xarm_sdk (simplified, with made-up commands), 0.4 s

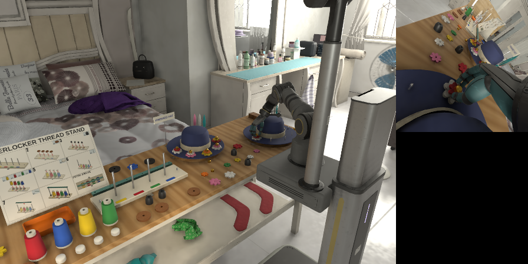R 504 -214 59, 0 0 -100, 26 96 0, 22, tips 12 22 104, 20 57 105, 5 57 105. Base. Camera -521 1059 784, 71 -58 -40, -64 -77 -2
arm.set_servo_cartesian([503.8, -214.4, 58.8, 179.9, -0.2, 164.7])
arm.set_gripper_position(232)
arm.move_thumb(12.3, 22.2, 104.4)
arm.move_index(20.3, 56.9, 105.4)
arm.move_middle(5.4, 56.7, 105.1)
base.move(0.0, 0.0, 0.0)

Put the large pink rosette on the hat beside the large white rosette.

arm.set_servo_cartesian([504.2, -213.7, 81.8, 180.0, -0.2, 164.7])
arm.set_gripper_position(235)
arm.move_thumb(12.5, 22.0, 104.4)
arm.move_index(20.2, 57.3, 105.4)
arm.move_middle(5.5, 56.6, 105.1)
base.move(0.0, 0.1, 0.0)
